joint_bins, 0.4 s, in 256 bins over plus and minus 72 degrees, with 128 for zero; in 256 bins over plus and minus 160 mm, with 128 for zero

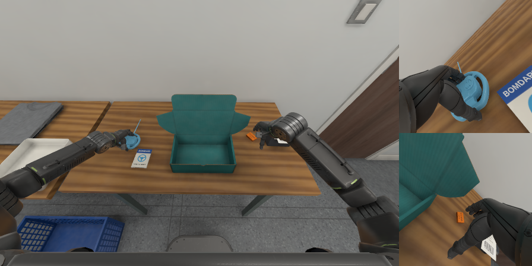R joints 25 48 -28 115 33 -78 38, 517 -257 142, 0 0 -100, 100 0 0, 81, tips 13 -10 103, 18 89 104, 3 90 105, -11 90 102, -24 88 86. L joints 41 59 -66 81 43 -27 36, 577 370 27, 14 -1 -99, -99 7 -14, 74, tips 13 4 104, 18 -83 105, 3 -83 105, -10 -84 102, -24 -83 89. Torso joints 773. Base. Head 0 50. Camera 130 1 639, 64 0 -77, 0 -100 0

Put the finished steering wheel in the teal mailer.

128 128 128 128 128 128 128 255 128 128 128 128 128 128 128 128 128 128 128 128 128 128 128 128 129 128 129 129 127 128 183 129 116 126 127 135 128 128 133 128 128 129 128 129 129 128 128 128 128 128 128 128
